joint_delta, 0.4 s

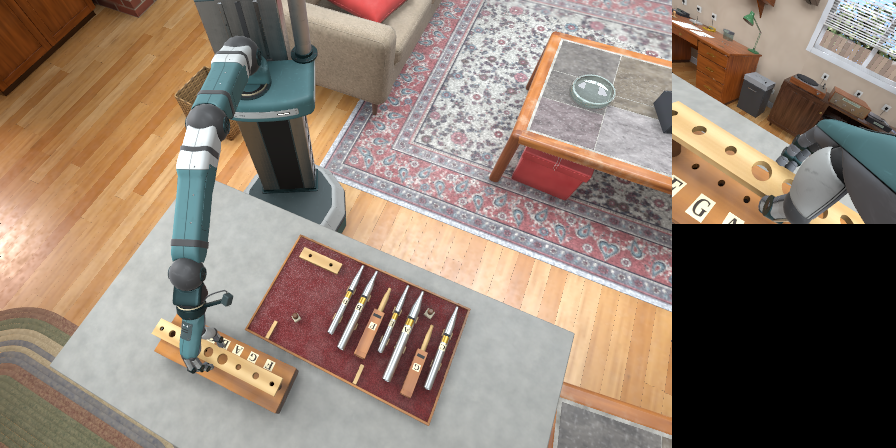R joints 5 69 40 27 26, 880 -48 140, 18 25 -95, 90 -43 6, 39, tips 15 19 124, 20 73 126, 5 73 126. Torso joints 700. Base. Camera 1046 302 1154, -45 -4 -89, 2 100 -5

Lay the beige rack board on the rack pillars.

R500507499494500485t501516497i500488498m500495499 B500500500
